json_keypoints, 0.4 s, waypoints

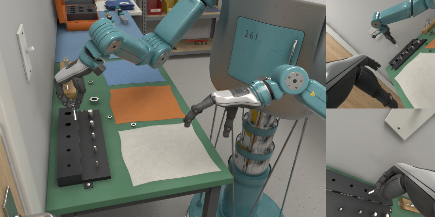R 563 -335 973, 0 0 -100, 58 -81 0, 4, tips 15 36 124, 21 55 125, 4 56 126. L 407 10 982, 32 -27 -91, -69 59 -42, 96, tips 15 12 123, 21 -106 124, 4 -106 125. Base. Camera 971 323 1430, -66 -54 -53, -65 76 4
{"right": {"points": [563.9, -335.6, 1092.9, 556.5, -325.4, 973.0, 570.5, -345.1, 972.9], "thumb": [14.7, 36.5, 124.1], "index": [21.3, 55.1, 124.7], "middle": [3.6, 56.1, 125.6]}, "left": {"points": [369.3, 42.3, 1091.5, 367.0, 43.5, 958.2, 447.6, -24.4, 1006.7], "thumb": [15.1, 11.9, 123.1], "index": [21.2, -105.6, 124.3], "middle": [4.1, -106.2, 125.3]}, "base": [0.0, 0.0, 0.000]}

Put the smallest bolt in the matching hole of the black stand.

{"right": {"points": [611.4, -287.8, 1075.4, 605.8, -278.9, 955.4, 618.1, -294.8, 955.3], "thumb": [16.7, 53.4, 118.1], "index": [20.5, 47.3, 121.6], "middle": [4.5, 46.4, 120.8]}, "left": {"points": [369.2, 42.4, 1091.5, 366.9, 43.5, 958.2, 447.5, -24.4, 1006.8]}}
